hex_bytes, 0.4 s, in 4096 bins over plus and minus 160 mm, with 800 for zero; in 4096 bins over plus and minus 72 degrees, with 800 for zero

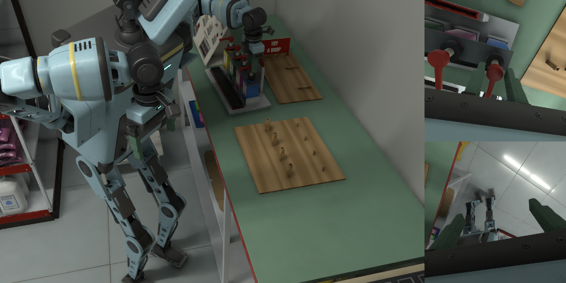R -140 662 747, 0 100 0, -56 0 -83, 110. L 156 902 1461, 1 100 0, 34 0 -94, 34. Base. Camera 1091, 0 67 75, 100 0 0

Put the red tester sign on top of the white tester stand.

8008008008008008000008068017B3800800800A74800800800
